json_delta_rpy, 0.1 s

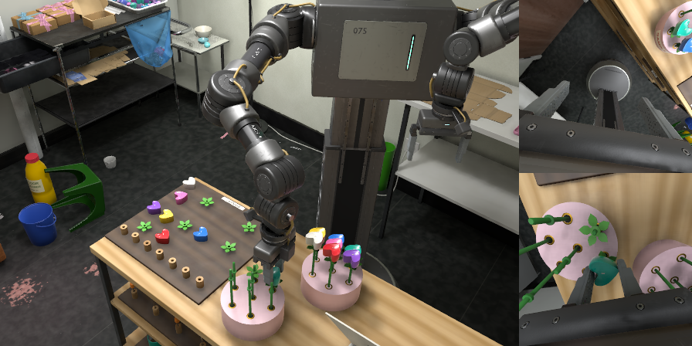R 609 -256 127, 0 0 -100, -87 50 0, 37. L 364 131 321, 0 0 -100, 0 -100 0, 110. Camera 1430 -232 1043, -80 -6 -60, -7 100 0

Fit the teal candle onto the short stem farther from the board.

{"right": {"position": {"x": 0.3, "y": 0.8, "z": 1.7}, "rotation": {"roll": 0.0, "pitch": -0.2, "yaw": -0.1}, "grip": 0.33}}
